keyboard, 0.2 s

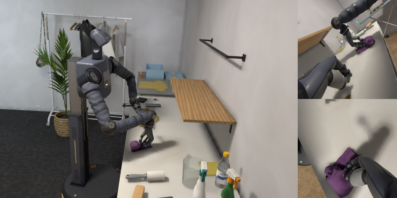R -4 904 1523, -61 70 -38, 60 71 37, 0, tips 19 45 122, 23 60 126, 4 59 126, -12 53 121, -27 55 109. L 1 884 1781, 21 92 -33, -50 39 77, 0, tips 11 -42 122, 21 -48 125, 3 -51 126, -13 -51 122, -27 -53 109. Base. Camera 1042, 2 35 94, 100 -6 0

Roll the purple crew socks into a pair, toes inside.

R> d3 w3 i3 l5 z9 thumb -2 -21 7 index 0 12 4 middle 0 7 2 ring 0 5 0 little 0 4 0
